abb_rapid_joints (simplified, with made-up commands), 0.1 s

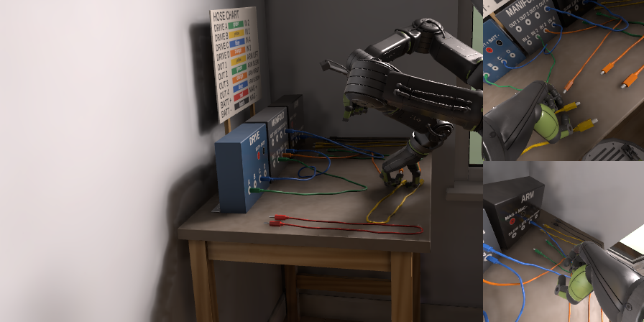R joints 127 40 -119 109 -94 104 -28, 476 -275 139, 23 1 -97, 1 -100 0, 10, tips 17 29 107, 18 65 108, 6 43 74, -10 40 66, -21 39 60. L joints 108 5 -114 134 -131 72 -48, 301 -67 -4, -6 -18 -98, -97 22 1, 10, tips 18 -29 106, 18 -65 107, 6 -43 74, -10 -40 66, -22 -39 59. Torso joints 256. Base. Camera 201 1483 504, 32 -91 -26, -95 -32 -7
T_ROB_R: MoveAbsJ [126.6,39.9,-119.1,108.9,-94.2,104.4,-27.8], v10, fine, tool0;
T_ROB_R: g_MoveTo 9.6;
T_ROB_R: Set_thumb [17.0,29.3,106.7];
T_ROB_R: Set_index [17.7,64.6,107.6];
T_ROB_R: Set_middle [6.4,43.3,74.1];
T_ROB_R: Set_ring [-9.8,40.1,66.2];
T_ROB_R: Set_little [-21.1,38.8,59.8];
T_ROB_L: MoveAbsJ [108.3,5.2,-113.7,133.8,-130.9,72.4,-47.9], v10, fine, tool0;
T_ROB_L: g_MoveTo 10.3;
T_ROB_L: Set_thumb [17.7,-28.8,106.0];
T_ROB_L: Set_index [17.9,-65.0,107.5];
T_ROB_L: Set_middle [6.3,-43.3,74.3];
T_ROB_L: Set_ring [-9.9,-40.4,65.9];
T_ROB_L: Set_little [-21.7,-38.7,59.5];
Set_torso [255.6];
Set_base [0.0,0.0,0.0];

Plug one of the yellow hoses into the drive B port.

T_ROB_R: g_MoveTo 9.0;
T_ROB_R: Set_thumb [17.0,29.4,106.6];
T_ROB_R: Set_index [17.7,65.0,107.6];
T_ROB_R: Set_middle [6.4,43.5,73.9];
T_ROB_R: Set_ring [-9.9,40.1,65.8];
T_ROB_R: Set_little [-21.3,39.2,59.5];
T_ROB_L: MoveAbsJ [107.9,3.6,-113.3,132.9,-130.6,73.0,-47.5], v80, fine, tool0;
T_ROB_L: g_MoveTo 10.4;
T_ROB_L: Set_thumb [17.5,-28.6,106.3];
T_ROB_L: Set_index [17.9,-65.1,107.5];
T_ROB_L: Set_middle [6.3,-43.3,74.5];
T_ROB_L: Set_ring [-9.9,-40.4,65.8];
T_ROB_L: Set_little [-20.9,-39.0,59.4];
Set_base [0.0,-0.1,0.0];
